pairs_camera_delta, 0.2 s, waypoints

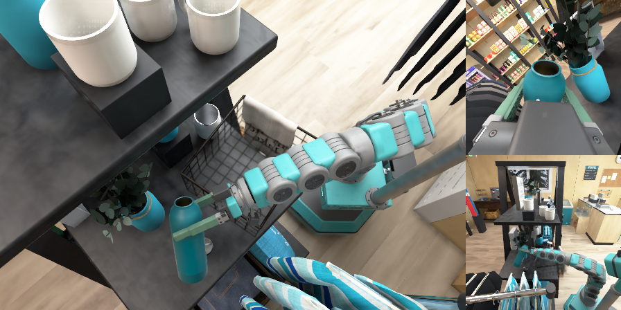R -119 152 673, -91 42 1, -18 -42 89, 67. Camera 916, 2 -39 -92

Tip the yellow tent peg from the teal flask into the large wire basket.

position x=+22 y=-32 z=-3 rotation rx=-17.6 ry=+3.6 rz=+0.6 grip=-12
